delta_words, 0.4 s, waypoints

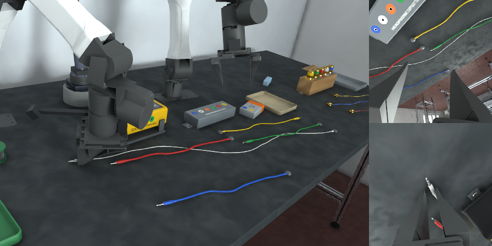R -164 433 630, -4 97 23, -21 -24 95, 18. L 191 297 889, 23 94 -27, 96 -27 -11, 75. Camera 448, 7 45 89, 99 -15 0

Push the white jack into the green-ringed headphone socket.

R left 1 down 1 away 2 tipaway 0 close 18
